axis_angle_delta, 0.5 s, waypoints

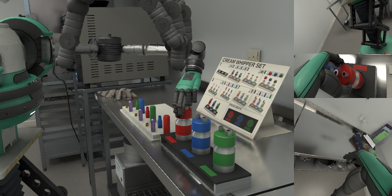R 338 -404 398, -1 0 -100, 98 -19 -1, 96, tips 15 -12 123, 21 106 124, 4 106 125, -13 107 122, -28 104 102. L 521 234 138, 0 0 -100, 55 84 0, 51, tips 16 -14 124, 24 -80 125, 6 -80 125, -10 -43 56, -22 -41 51. Base. Camera 351 -692 426, 5 97 -25, 100 -6 -3

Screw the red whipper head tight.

right position: 0.2 0.1 -0.1
left position: 0.0 0.0 0.2; rotation: 0.03 0.05 1.00 17.2; gripper: 5.9; thumb: 0.0 0.6 0.0; index: 0.0 -0.5 0.0; middle: 0.0 -0.5 0.0; ring: 0.0 0.1 0.0; little: 0.1 0.0 0.0
base: 0.0 0.0 0.0
